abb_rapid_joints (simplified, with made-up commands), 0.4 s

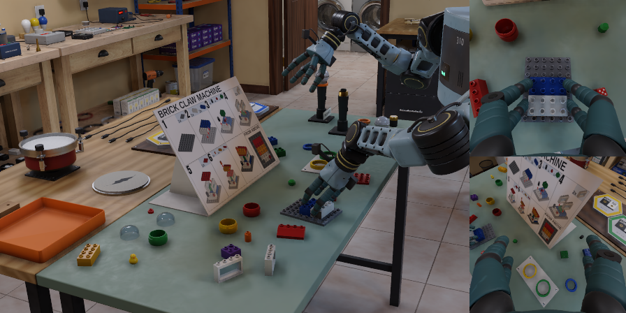R joints -17 50 38 134 -110 82 -90, 439 -361 260, 66 22 -72, 31 -95 0, 112, tips 19 -66 131, 19 66 131, -19 66 131, -19 -66 131. L joints 66 38 -99 114 -144 54 -37, 446 23 40, 42 -34 -84, -63 -77 0, 43, tips 19 30 131, 19 -30 131, -19 -37 132, -19 36 132. Torso joints 700. Base. Camera 685 1376 669, -2 -94 -35, -100 4 -4
T_ROB_R: MoveAbsJ [-16.7,50.4,38.3,133.7,-110.2,82.2,-90.2], v10, fine, tool0;
T_ROB_R: g_MoveTo 111.7;
T_ROB_R: Set_thumb [18.6,-65.9,131.1];
T_ROB_R: Set_index [18.6,65.7,131.2];
T_ROB_R: Set_middle [-18.6,65.7,131.2];
T_ROB_R: Set_ring [-18.6,-65.8,131.2];
T_ROB_L: MoveAbsJ [65.8,38.3,-99.1,114.0,-144.4,53.8,-37.3], v10, fine, tool0;
T_ROB_L: g_MoveTo 43.4;
T_ROB_L: Set_thumb [18.6,29.8,131.0];
T_ROB_L: Set_index [18.6,-29.8,131.1];
T_ROB_L: Set_middle [-18.6,-36.5,131.7];
T_ROB_L: Set_ring [-18.6,36.3,131.6];
Set_torso [699.9];
Set_base [0.0,0.0,0.0];

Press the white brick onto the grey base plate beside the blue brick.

T_ROB_R: MoveAbsJ [-16.3,50.9,37.8,133.3,-110.2,82.0,-90.0], v10, fine, tool0;
T_ROB_R: Set_thumb [18.6,-65.8,131.2];
T_ROB_R: Set_ring [-18.6,-65.7,131.2];
T_ROB_L: MoveAbsJ [64.3,37.5,-99.7,111.8,-145.6,52.2,-37.3], v30, fine, tool0;
T_ROB_L: g_MoveTo 43.7;
T_ROB_L: Set_thumb [18.6,30.0,131.0];
T_ROB_L: Set_index [18.6,-30.0,131.5];
T_ROB_L: Set_middle [-18.6,8.4,115.6];
T_ROB_L: Set_ring [-18.6,-8.6,115.6];
